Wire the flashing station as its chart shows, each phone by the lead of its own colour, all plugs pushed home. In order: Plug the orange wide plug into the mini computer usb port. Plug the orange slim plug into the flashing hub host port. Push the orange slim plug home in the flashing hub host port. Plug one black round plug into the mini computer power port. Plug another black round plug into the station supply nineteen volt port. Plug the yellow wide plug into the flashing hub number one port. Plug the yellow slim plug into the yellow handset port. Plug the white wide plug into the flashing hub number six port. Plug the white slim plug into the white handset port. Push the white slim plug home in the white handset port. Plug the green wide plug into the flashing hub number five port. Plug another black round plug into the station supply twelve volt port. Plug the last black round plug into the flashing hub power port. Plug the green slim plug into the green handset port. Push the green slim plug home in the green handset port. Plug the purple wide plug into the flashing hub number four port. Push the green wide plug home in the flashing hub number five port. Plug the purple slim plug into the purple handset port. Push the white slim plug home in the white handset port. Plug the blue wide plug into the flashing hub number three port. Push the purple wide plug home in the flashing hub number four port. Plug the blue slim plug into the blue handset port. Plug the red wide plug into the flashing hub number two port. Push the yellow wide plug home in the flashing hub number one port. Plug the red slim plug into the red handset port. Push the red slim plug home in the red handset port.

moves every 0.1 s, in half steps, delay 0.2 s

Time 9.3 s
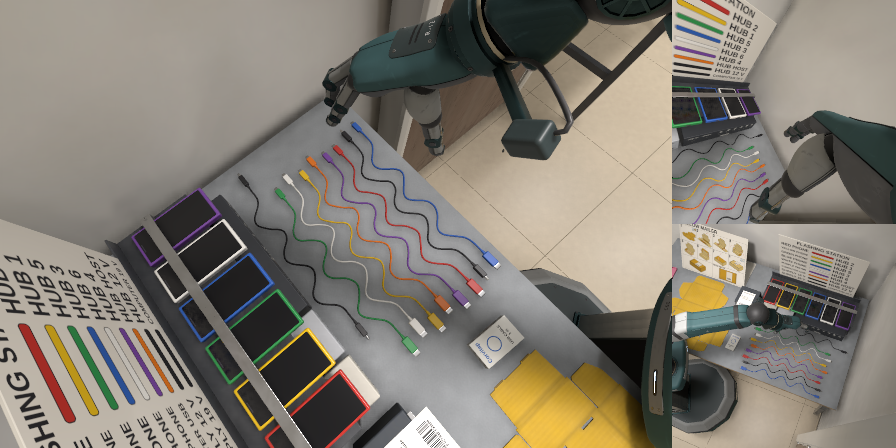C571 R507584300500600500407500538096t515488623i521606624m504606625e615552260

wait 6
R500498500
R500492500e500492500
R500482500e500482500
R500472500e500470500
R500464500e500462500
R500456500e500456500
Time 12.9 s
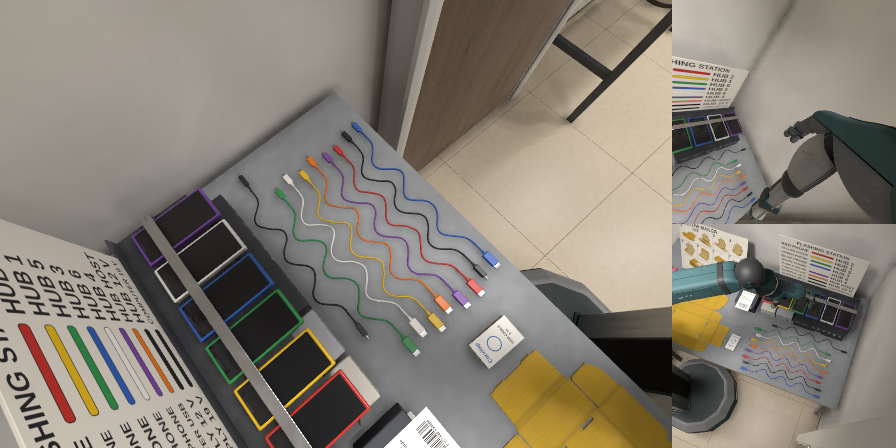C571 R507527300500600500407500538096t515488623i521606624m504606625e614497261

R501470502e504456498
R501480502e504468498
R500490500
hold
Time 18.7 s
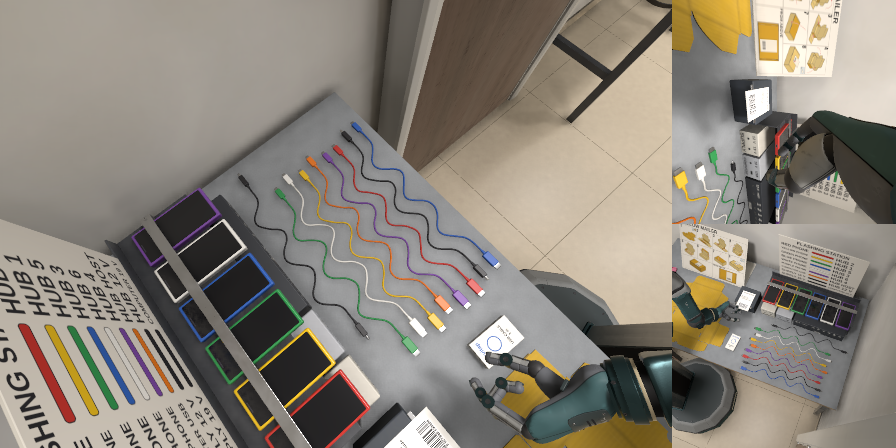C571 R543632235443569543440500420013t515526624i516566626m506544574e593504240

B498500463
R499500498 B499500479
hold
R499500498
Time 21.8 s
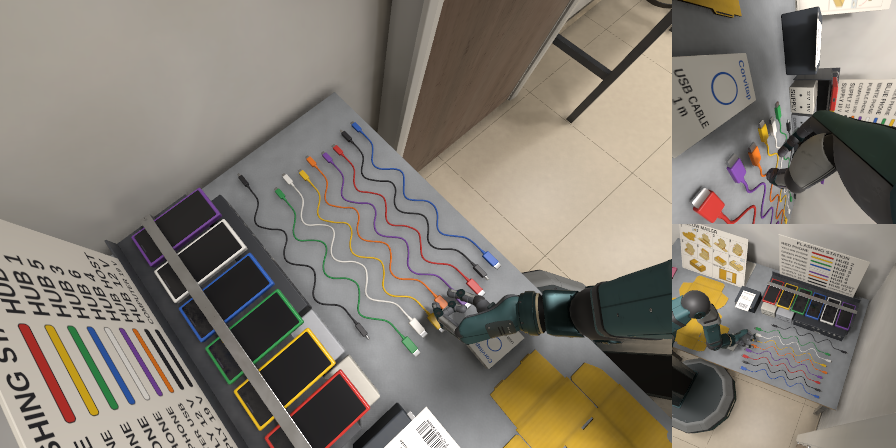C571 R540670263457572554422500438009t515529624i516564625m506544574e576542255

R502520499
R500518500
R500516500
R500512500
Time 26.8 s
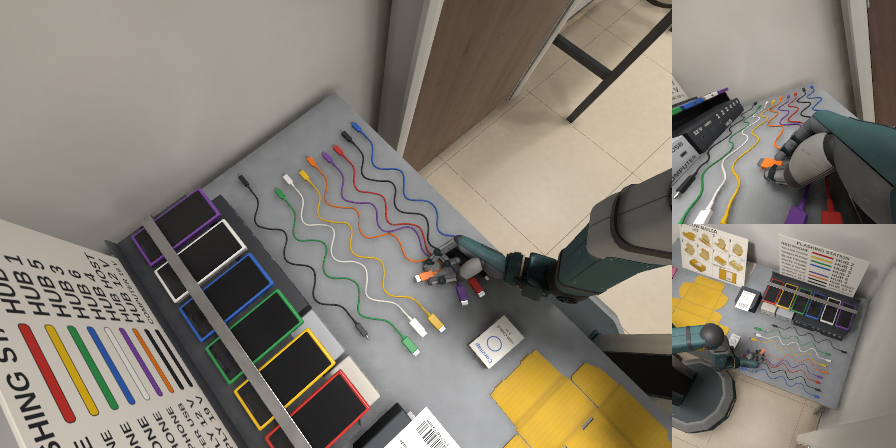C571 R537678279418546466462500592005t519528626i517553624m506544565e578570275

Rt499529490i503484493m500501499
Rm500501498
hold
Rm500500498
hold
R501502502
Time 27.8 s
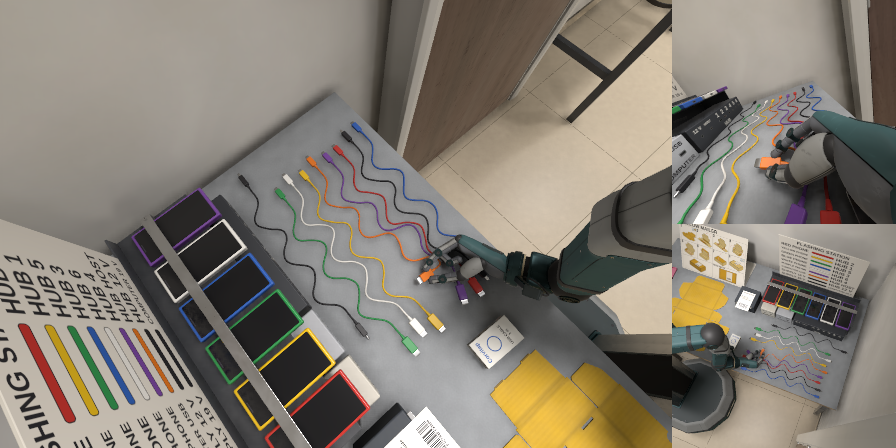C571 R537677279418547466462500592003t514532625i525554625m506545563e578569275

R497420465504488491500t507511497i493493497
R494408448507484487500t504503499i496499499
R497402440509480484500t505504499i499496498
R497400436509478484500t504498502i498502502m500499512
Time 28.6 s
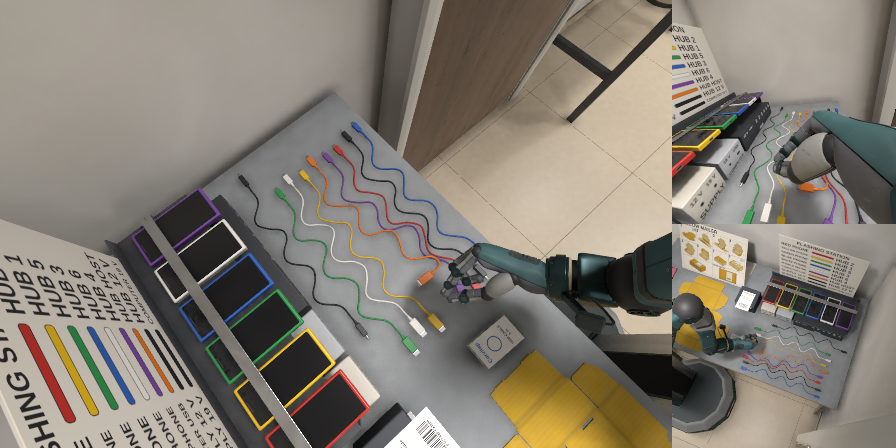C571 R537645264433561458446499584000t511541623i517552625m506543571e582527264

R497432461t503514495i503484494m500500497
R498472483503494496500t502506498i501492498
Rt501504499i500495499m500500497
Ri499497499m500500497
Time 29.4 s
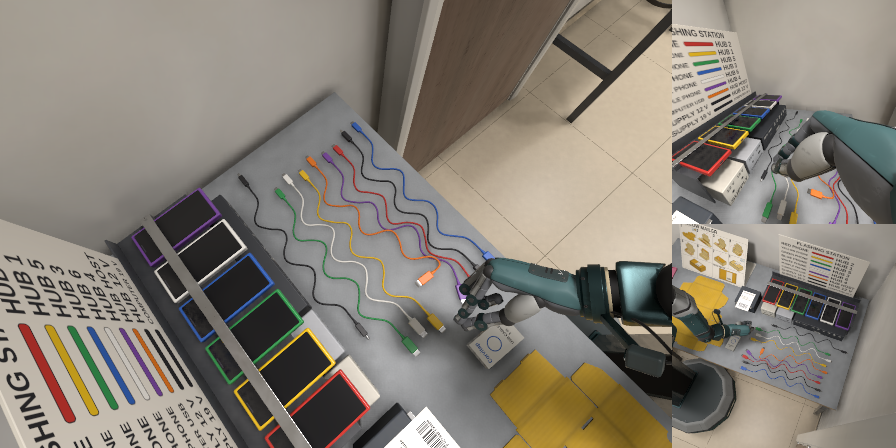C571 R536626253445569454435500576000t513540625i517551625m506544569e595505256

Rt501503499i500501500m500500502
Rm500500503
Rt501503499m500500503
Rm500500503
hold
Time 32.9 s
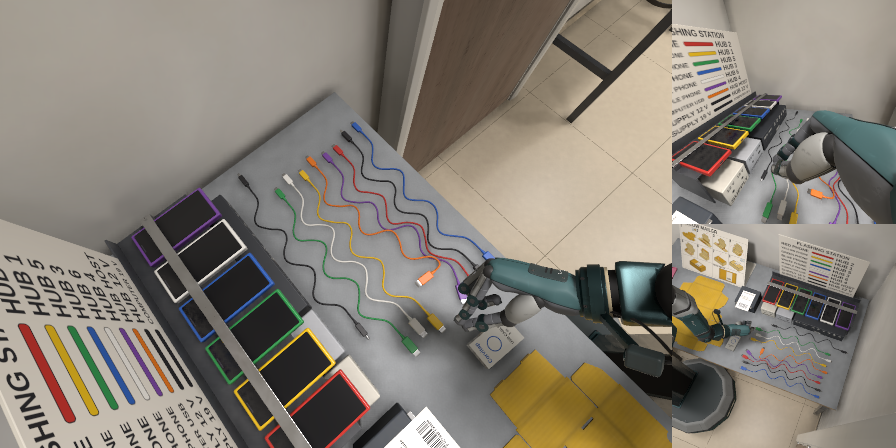C571 R536626253445569454435500576000t513539624i518551626m506544571e595505256

Rt502464496i500529495
Rt502478496i500516496
Rt501491497
Ri500504499
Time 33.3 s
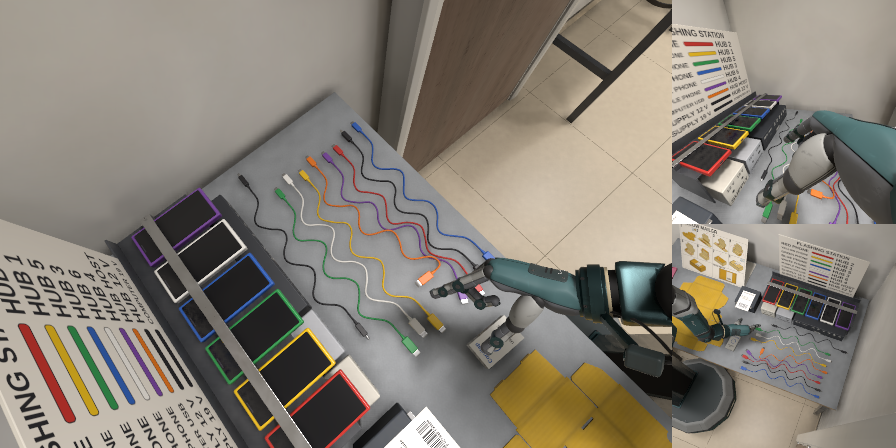C571 R536626253445569454435500576061t514496625i516600626m506543574e595505256

R503506505t500505501i500494502
R505528522502504499500t500515501i500482499
R509556541501508497500t500518498i500489502
R510582552503510496500t500515495i499489497
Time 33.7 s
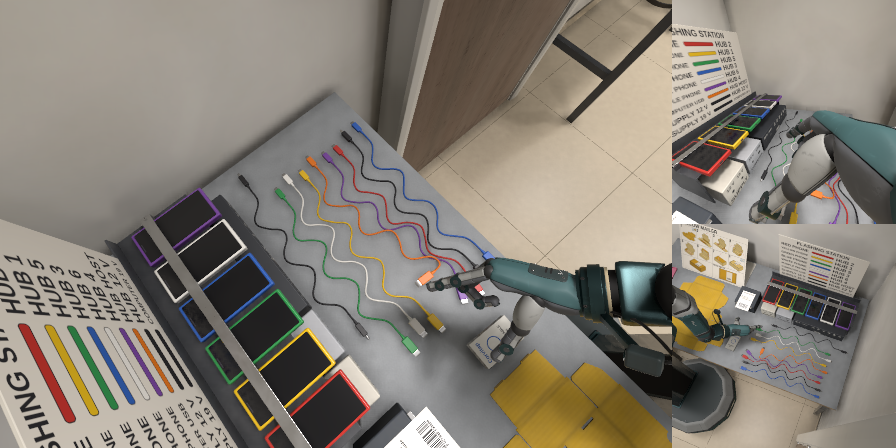C571 R536627253445569454435500576071t515488623i516606624m506543574e595505256

R513596557503512496500t500512488i500488484
R513600557503512496500t501511485i500486483
R514600559503512496500t501512488i501490486
R514602559503512496500t501513493i501491495
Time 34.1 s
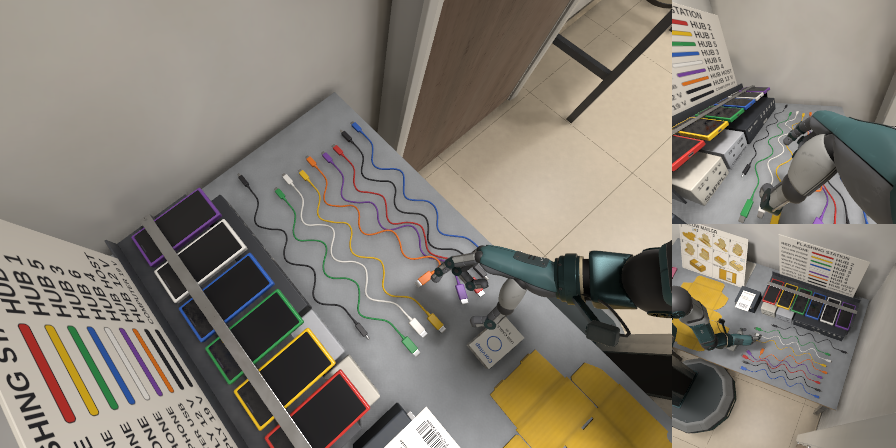C571 R538642262443571458441500580041t515508619i515586622m506544574e586519263

R515602560503512496500t501510497i502490498
R514602559503512496500t501505499i501494499
R514592554503510496500t500500499i500495500
R510556535t500499500i500498500
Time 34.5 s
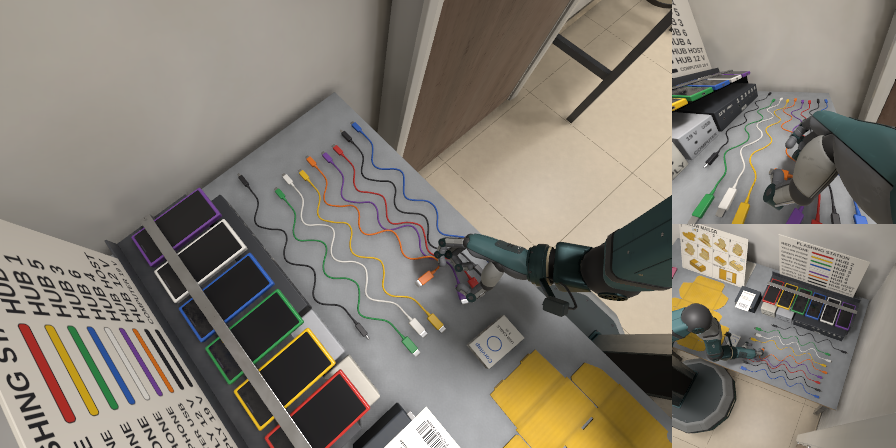C571 R540663274442573464447500585020t517523607i517572608m506544574e580539272

R505520518502504499500i500498500
R503500505t500503500
Rt500501499i500498499
R501498502500500500500t500505499i501494498m500500497
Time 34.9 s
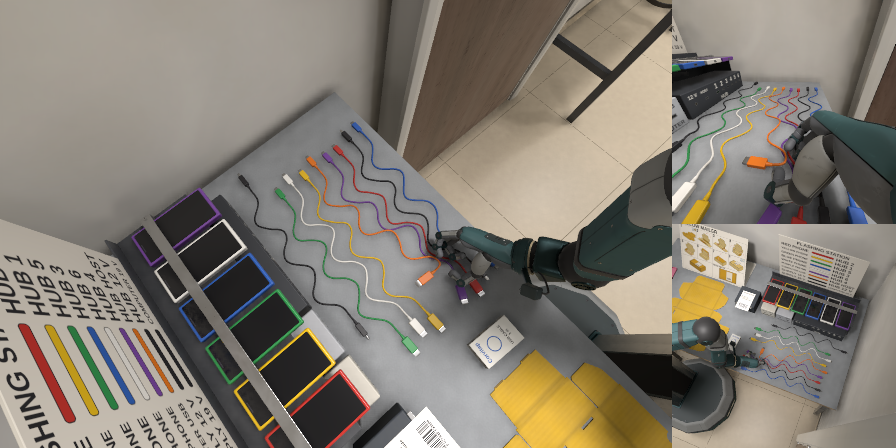C571 R542675281441574468452500587017t517523606i517568608m506543574e579551277

Rt500501500i500498500m500500499
Rt501505499i501496499m500500498
Rt500500501i499503501m500500502
hold
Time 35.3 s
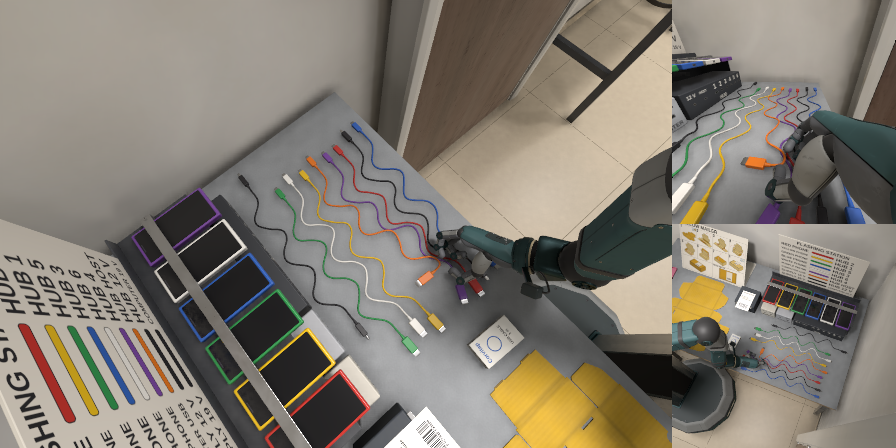C571 R542675281441574468452500588012t517527606i518564606m506543573e579551278

hold
R486504492500496500500
R472508483500494500500
R465508478500492500500
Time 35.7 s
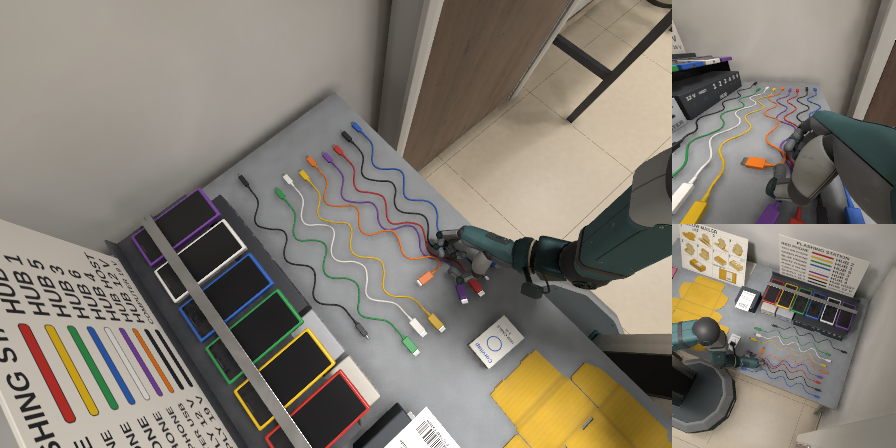C571 R542675281441574468452500588012t517528606i517566607m506543574e579551278

R466508480500494500500
R472510483500494500500
R482514487
R489514492500498500500
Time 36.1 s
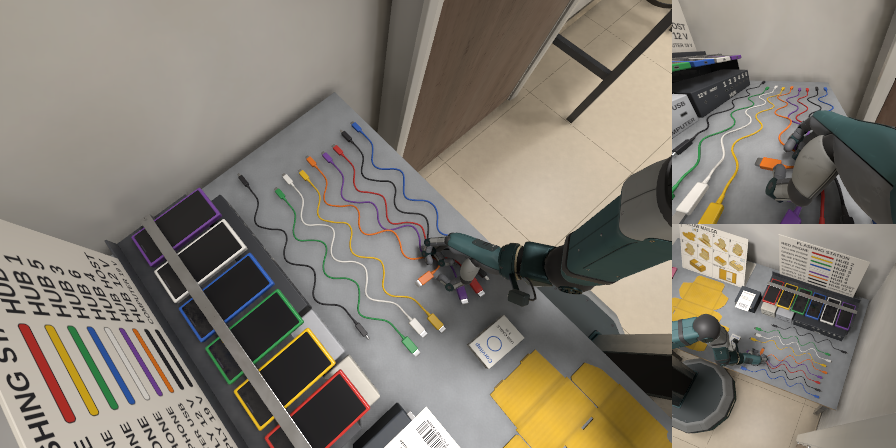C571 R537677278443574466448500586013t517527607i517567607m506543574e578552274

R496516497
R500516500
R502516499
hold
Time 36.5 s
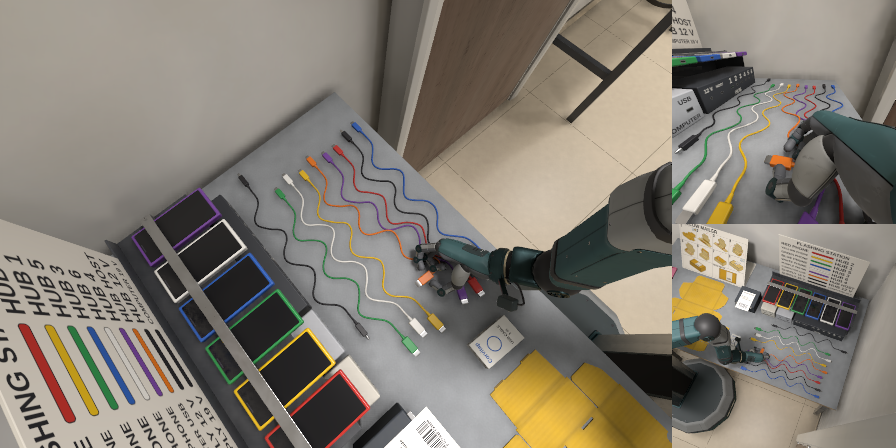C571 R533680276444574464446500584013t517527607i517567607m506543574e577555272

Rt500505500i500495500
Rt500505500
R501510497i501495500
Rt500501500i501495500
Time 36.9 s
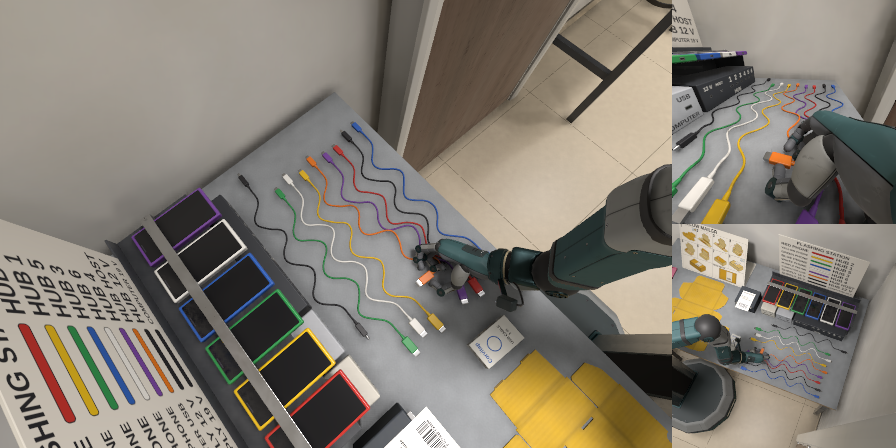C571 R533681276444575465446499584012t518527606i517566608m506543574e577556273

Rt499498500i501495500
Ri500495500
Ri500495500
Rt499500500i500499500
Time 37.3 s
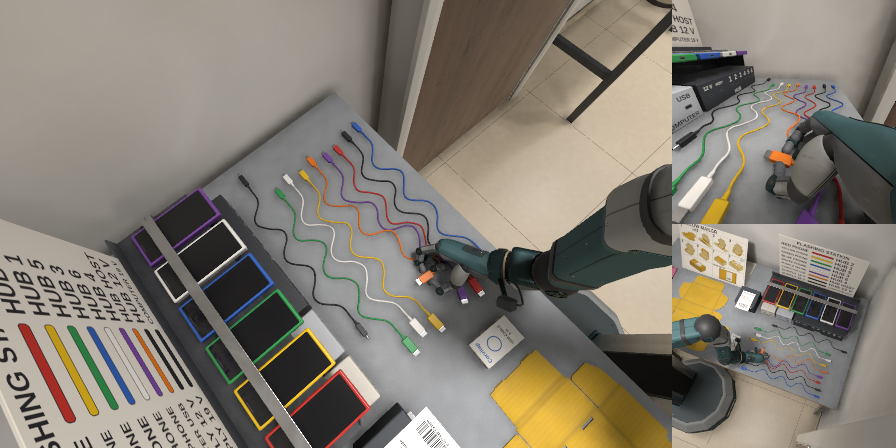C571 R533681276444575465446499584006t519530607i519560608m506543574e577556273

Rt499503499i500498499m500501500
Rt500505499i501497498m500501498
Rm500500497
Rm500500497
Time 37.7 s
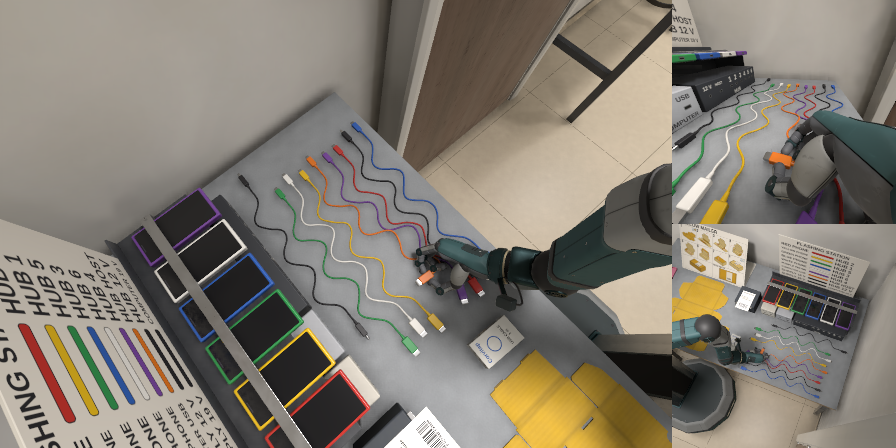C571 R533681276444575465446499584006t518529606i518558608m506542573e577556273

Rt499504498i500495498m501500497
hold
hold
R503504496m500500497
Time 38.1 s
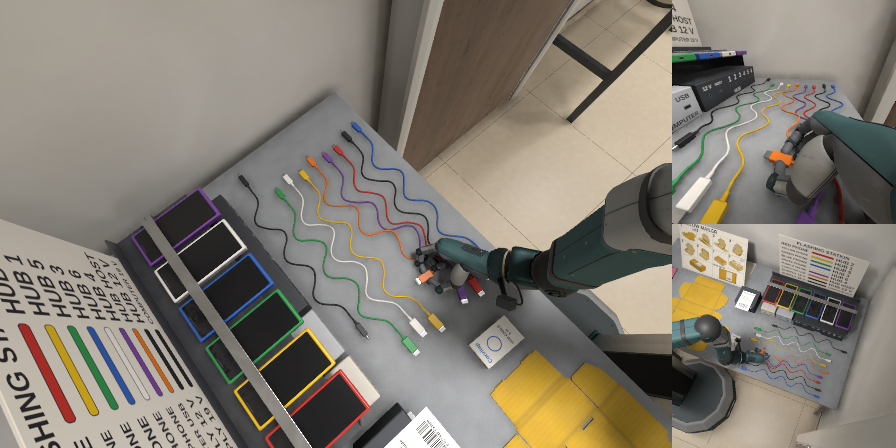C571 R533681276444575465446499584004t519531607i519558608m506543571e577556273

R503498496
hold
R501500497m500500497
Rt499503498
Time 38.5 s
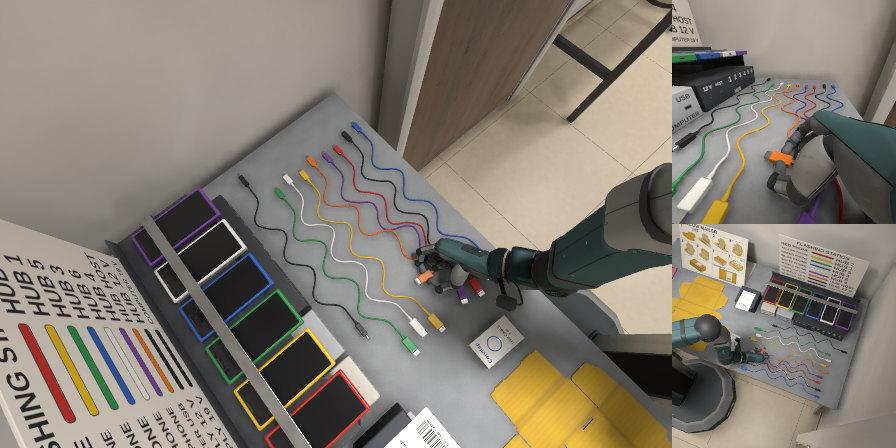C571 R533681276444575465446499584004t519532607i518558609m506544568e577556273

Ri501495498
Rt499502498m501500500
Rm500500501
Rt499503498i501494498m500500502
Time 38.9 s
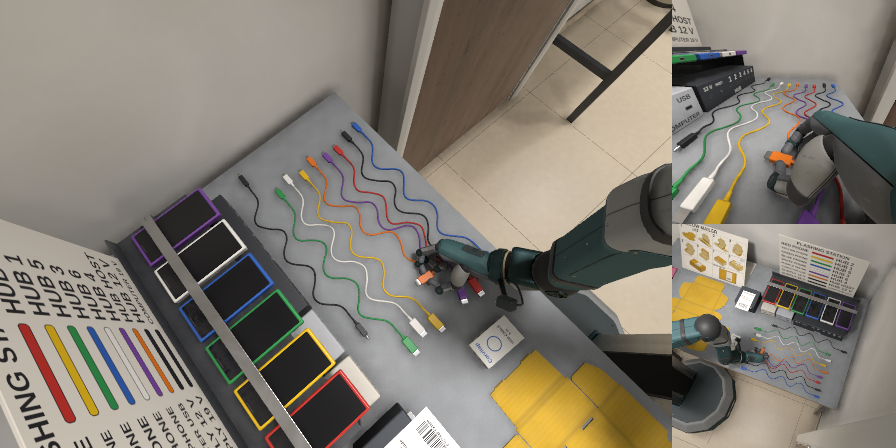C571 R533681276444575464446500584004t519532607i518558609m506544566e577556273

Rt500506497i502492496m500500501
Rt500509495i502489494m500500499
R500500500m500501498
Rm500500497
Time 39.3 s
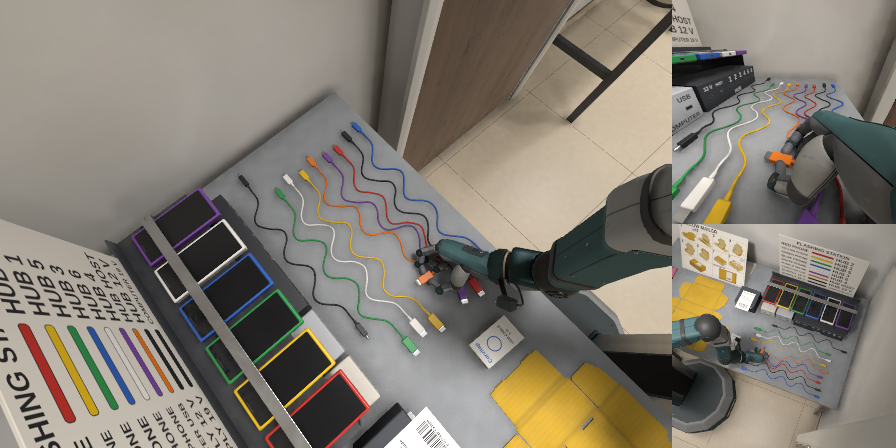C571 R533681276444574464446500584004t518532607i518558609m506544567e577556273

Ri502489494m500500497
hold
hold
R500476500
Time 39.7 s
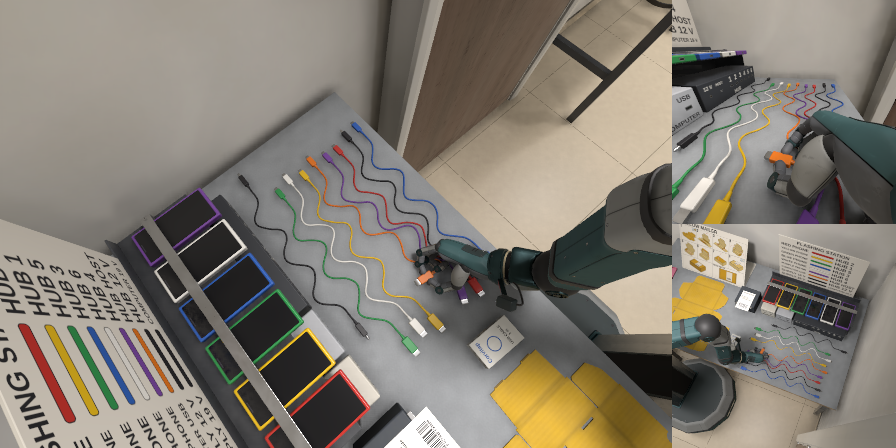C571 R533680276444574464446500584004t518532607i518558609m506545564e577555273

R501452497
R500436491500498500500
R501430481498496501500
R502418467499494503500
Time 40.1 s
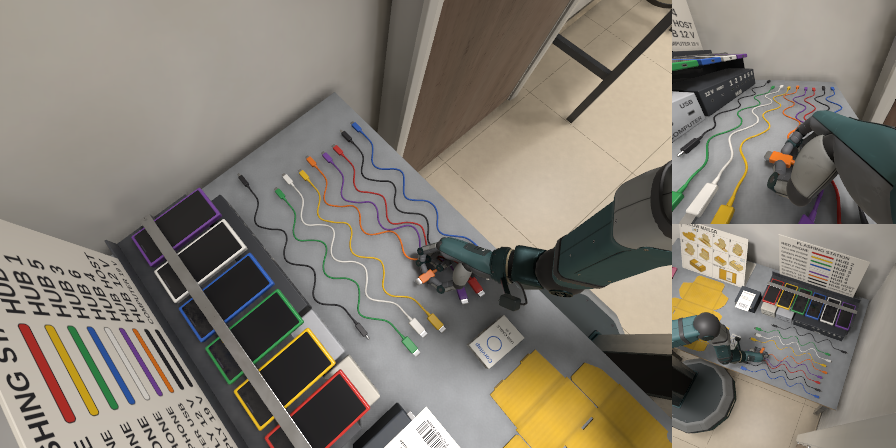C571 R533676276444574464446500584004t518532607i518558609m506544563e578551272

R505406451497492504500t500510494i502488493m500501500
R507400442497490504500t501512493i503486492
R507398437497488504500t501514492i504484490
R507400437496488502500t501516491i504483489
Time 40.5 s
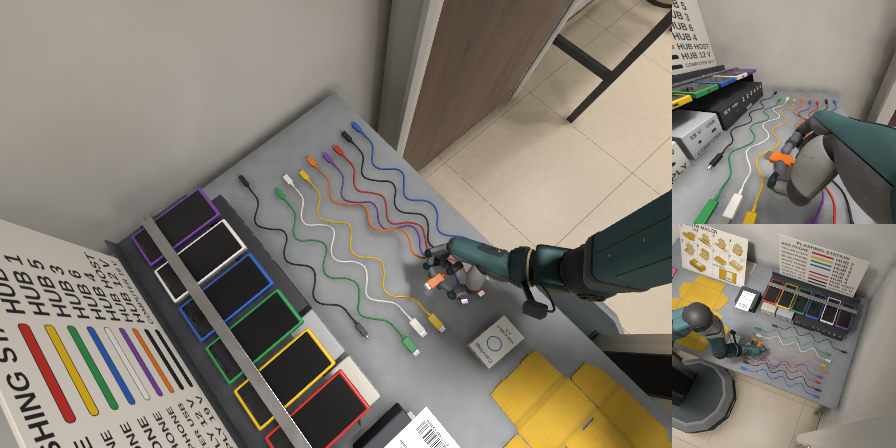C571 R534662271444574462444500583004t518532607i518558609m506544563e580535268

R506400440496488502500t501518490i504481488
R502398446498490501500t501520488i504480486
R498394455499490503500
R494394472i504480486
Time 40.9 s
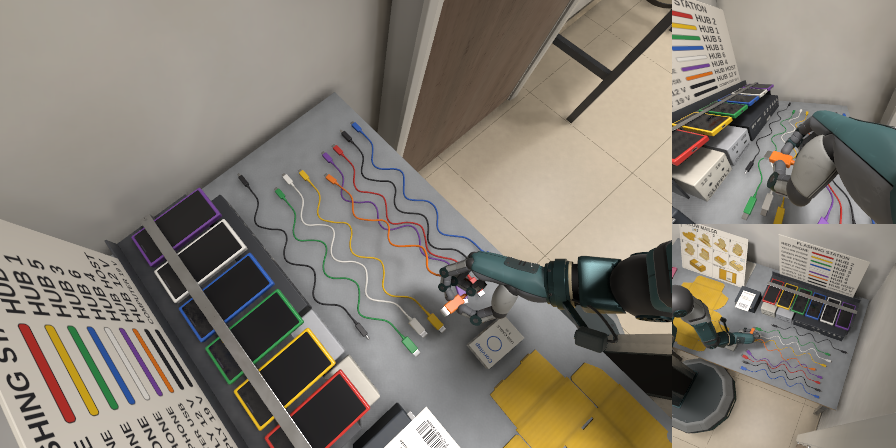C571 R536641259446572457438500578004t519532607i518558609m506545563e588515259

R491396487498498501500t501518489i503481487
R487396498t501519489
R484396504t501515492i503484490m500500499
R485396506500502500500t501511494i502487493
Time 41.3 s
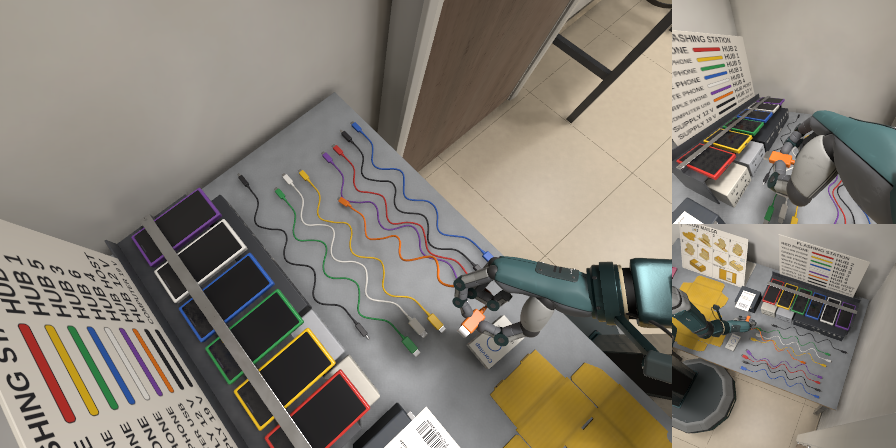C571 R535617252447571453434500575004t518532607i519558609m506545563e604497254

R484396509t501509495i502489494
R481402515500502500500t500509495
R478412521500504500500
R471428530500506500500
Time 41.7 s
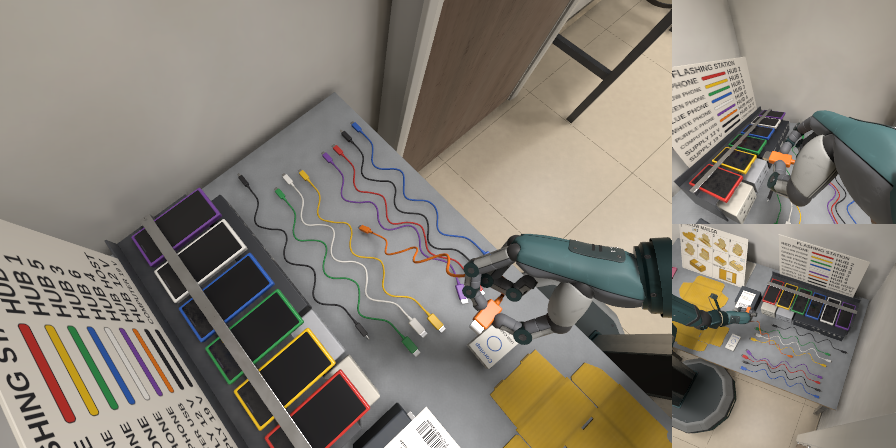C571 R532596253447571454434500575004t518532607i521558609m506545562e623484253

R466444537500508500500
R462474546500508500500
R457500551500510500500
R455524552500508500500
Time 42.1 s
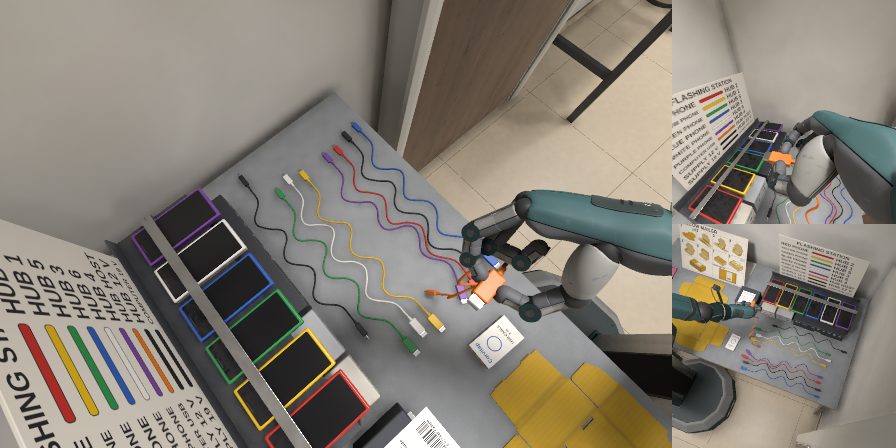C571 R526581258445571456437500578004t518532607i520558609m506545562e633480253

R460538552500508500500
R463544550501508502500t501510495i500488493
R465546549501508502500t502512493i501486491
R466548546500506500500t502514492i503484490
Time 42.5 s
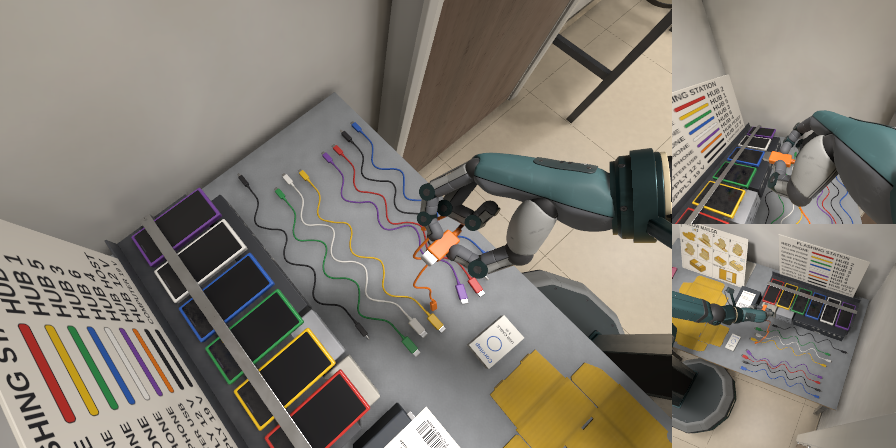C571 R517584268443571459442501581004t518532607i520558609m506545562e624484256

R466550546500506500500t502516491i504483489
R465552544501506502500i504484490
R463552541501506502500i504483489
R461552537t501518489i504482488
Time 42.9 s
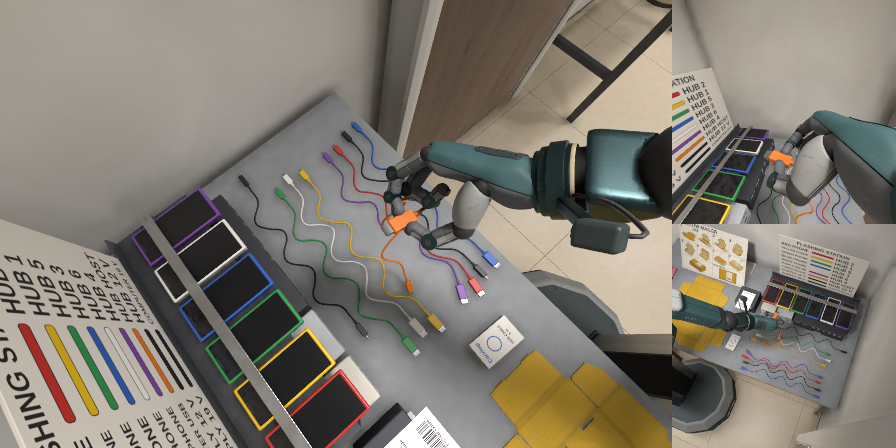C571 R510594277441571462446500584004t519532607i518558609m506545562e613490261

R461554533500504500500t501520488i505480486
R462556530
R461554528500502500500
R458556528500502500500
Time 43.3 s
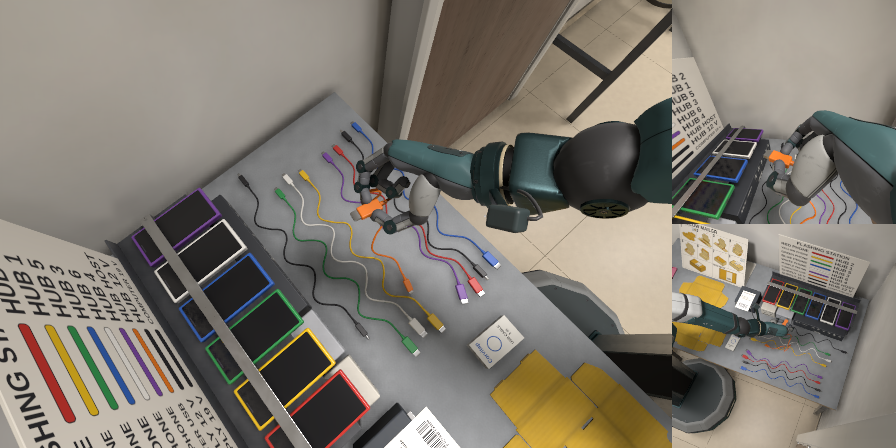C571 R502605285439571464449500586004t520532607i518558609m506545562e602500265

R457560526
R451570522
R446578518
R441584514
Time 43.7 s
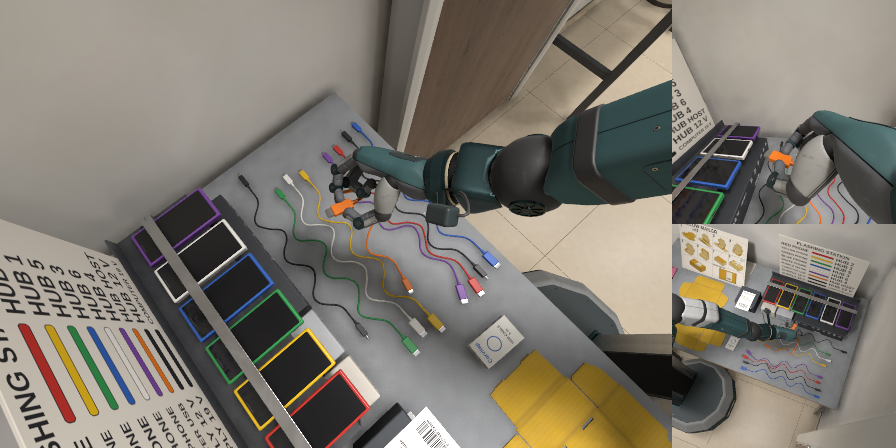C571 R494615289439571464450500586004t520532607i518558609m506545562e593512269

R445580512
R466550509501500502500
R489518506
hold
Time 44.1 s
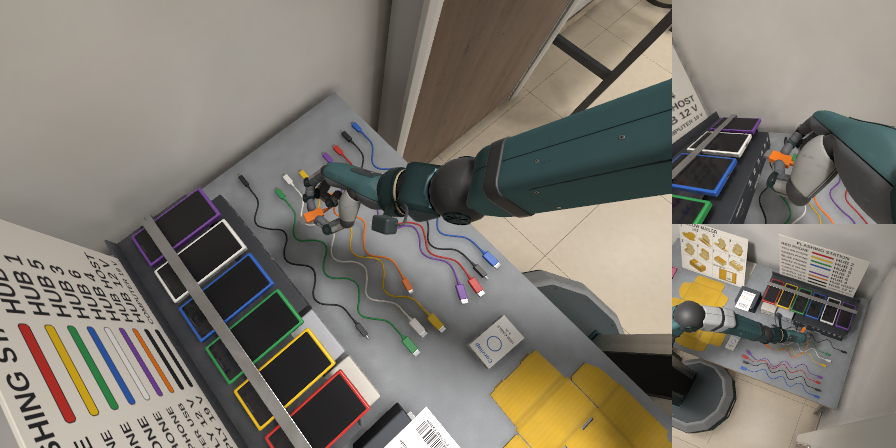C571 R481633292440571464449501586004t520532607i518558609m506545562e583530272

R503498501t500516490i504483489
Rt500512493i503487492m500500499
Rt499510495i502489494 B499500500
B490500502
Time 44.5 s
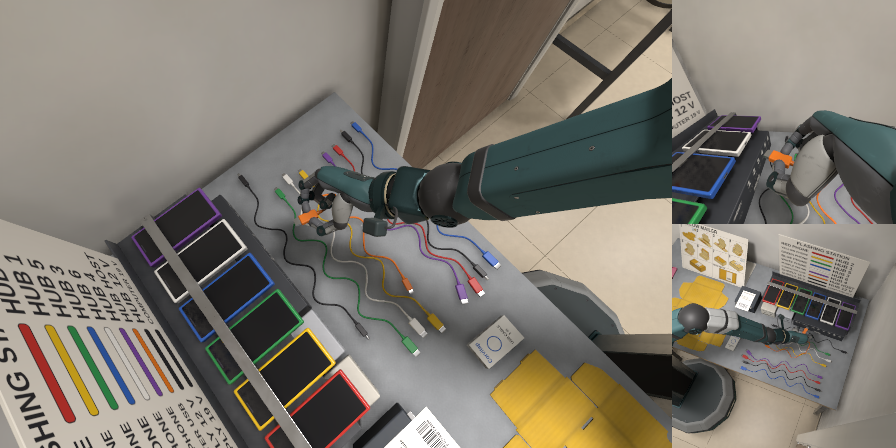C571 R480635293439571464449500586004t520532607i518558609m506545562e582533272

Rm500500501 B476500506
B462500510
B459500511
B466500509
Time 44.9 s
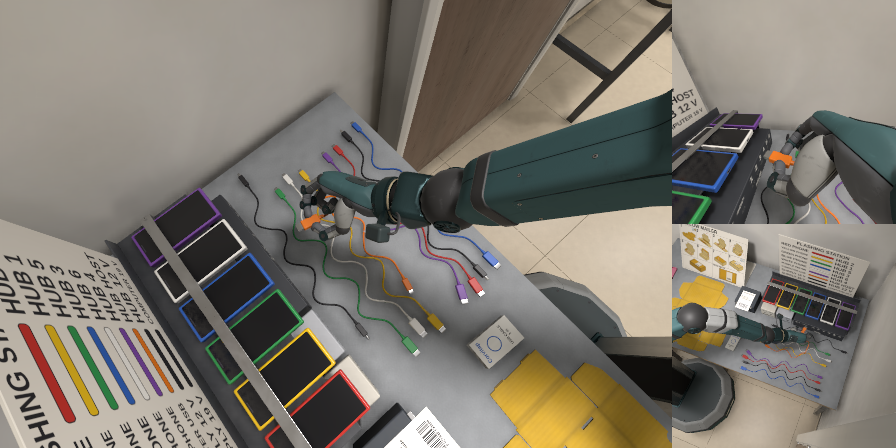C571 R481636289439571464449500586004t519532608i518558609m506545561e585533268

B482500505
hold
hold
hold
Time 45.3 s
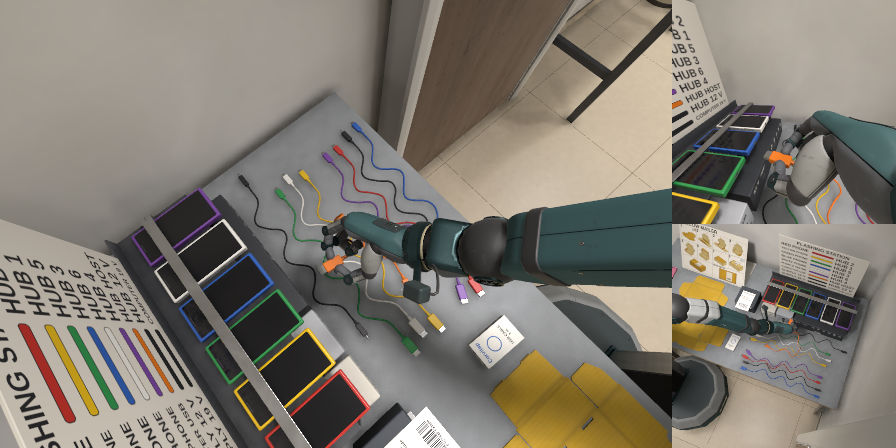C571 R490635273440571463447499585004t519532608i518558609m506545562e593533256

hold
hold
hold
R503540489504496498500
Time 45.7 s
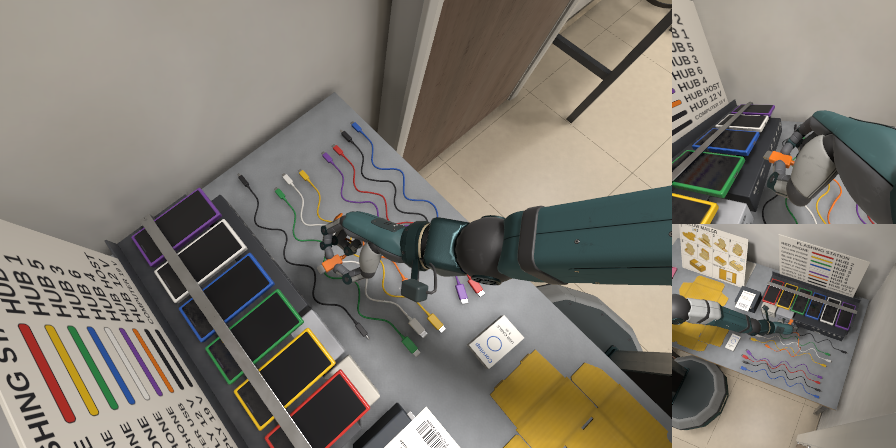C571 R489635274440571463447500585004t519532608i518558609m506545562e592533256

R509578475507490496500
R511600466510488492500t500511494i503488493
R509598467510488492500t500510494i502489493
R509598467511488494500
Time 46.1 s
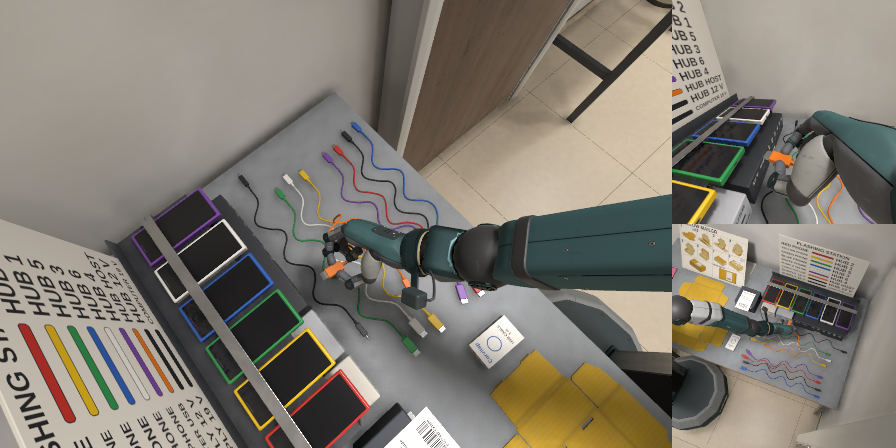C571 R490643272442573463444499583004t519532608i518558609m506545562e591538256

R508594468509488495500
R503572476507490496500
R499548482504494498500
R495528487502496499500t501511494i503487493
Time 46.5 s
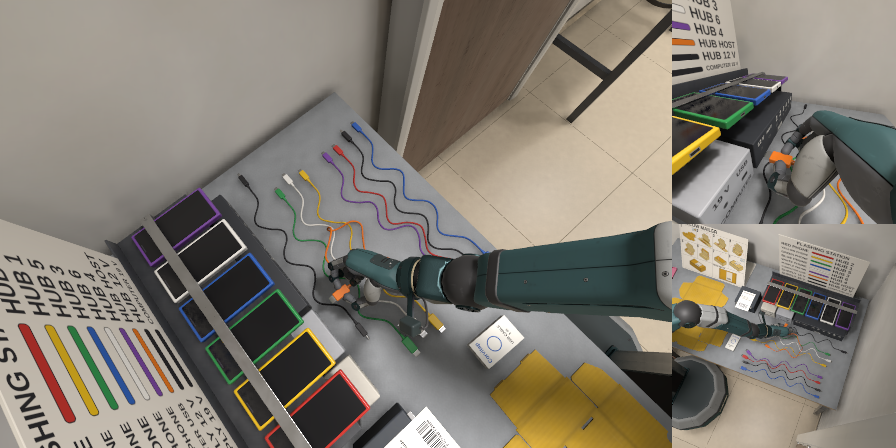C571 R492663265449578463437496578004t518532607i518558609m506545562e587553254

R491522487t500509495i502489494
R486520487500496500500
R485518485
R491510491t501509495
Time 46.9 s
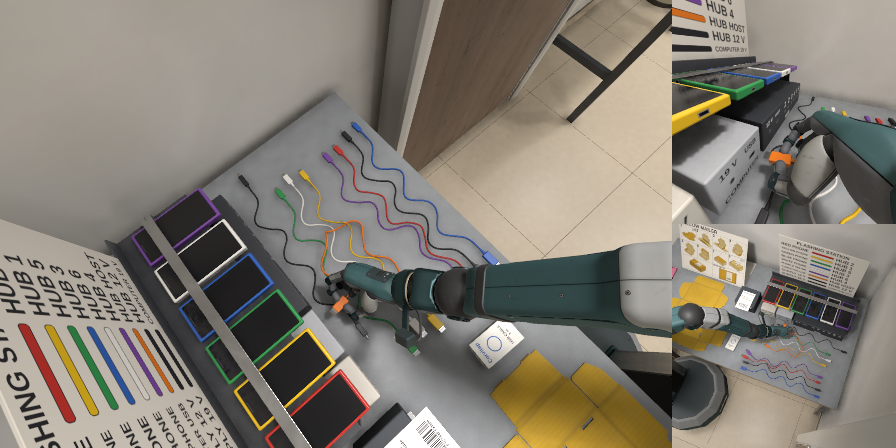C571 R491670262452579463434496575004t518532607i520558609m506545562e586560252

hold
R500498500
hold
hold
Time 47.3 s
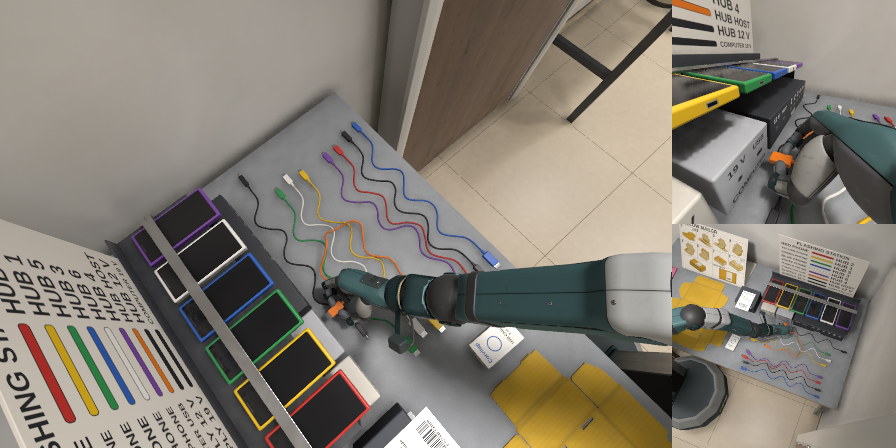C571 R489673260452579462433495574004t518532607i518558609m506545562e586564251

hold
hold
R496502497495504503500
R494504494489508506500
R494504494488508507500
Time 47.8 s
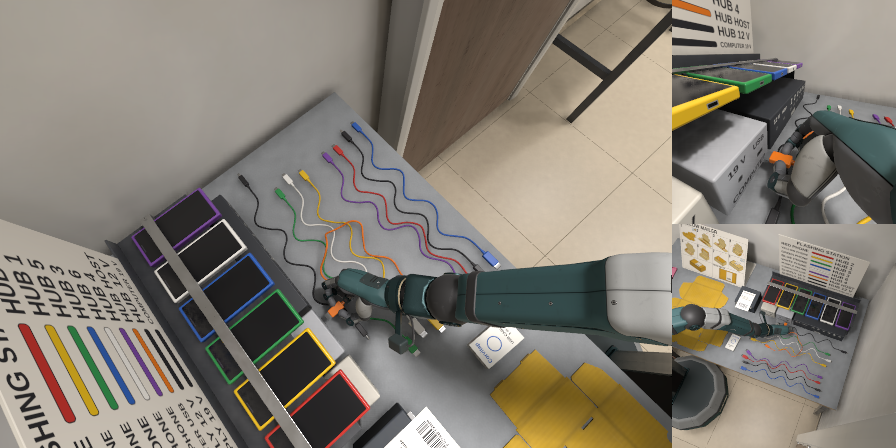C571 R489673260452579462433496574004t518532607i518558609m506545562e586564251

R494502494489508506500
R495502496493504504500
R496500497
R496500497
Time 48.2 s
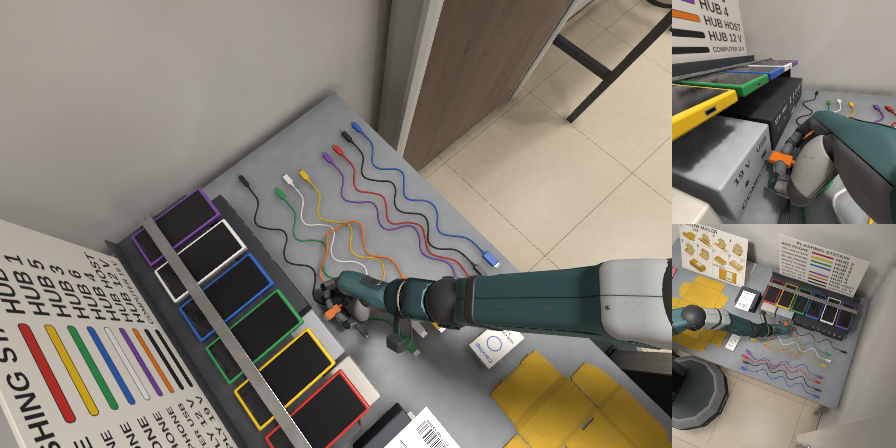C571 R487674258447574458438499578004t518532607i518558609m506545562e586566250

R496500497
hold
Rt501510495i503488493
Rt501512493i503486491
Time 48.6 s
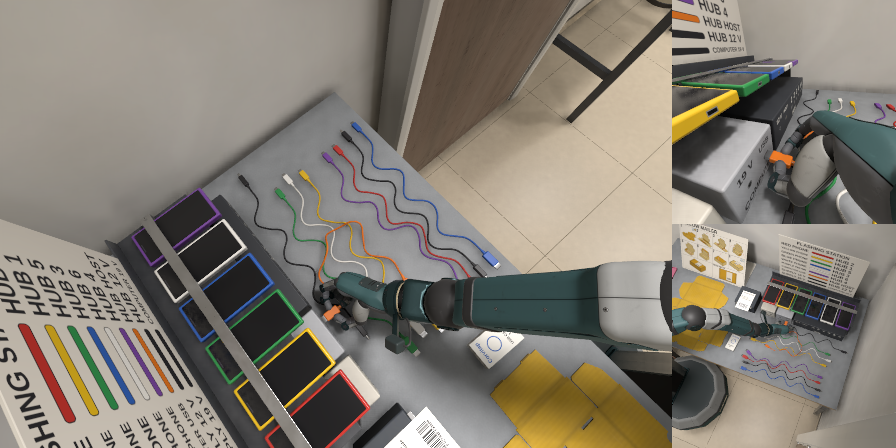C571 R487674258446573458438499578004t518532607i518558609m506545562e586567250

Rt501514492i503484490
Rt501516491i501483489
Rt502515492
Rt502516491
